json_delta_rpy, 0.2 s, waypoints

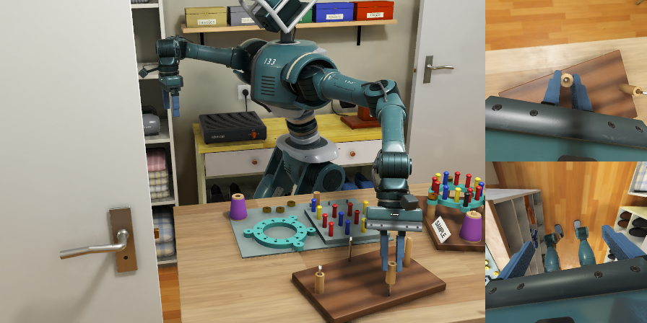R 437 -73 240, 0 0 -100, 0 -100 0, 110. L 237 859 96, 24 37 -90, 84 -54 0, 17. Base. Camera 859 1546 673, -36 -86 -36, -92 40 -3

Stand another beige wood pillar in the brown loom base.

{"left": {"position": {"x": 0.3, "y": 0.0, "z": -35.1}, "rotation": {"roll": 0.0, "pitch": 0.1, "yaw": 0.0}, "grip": 0.00}, "base": {"forward": -0.1, "left": -0.3, "turn_left": 0.0}}
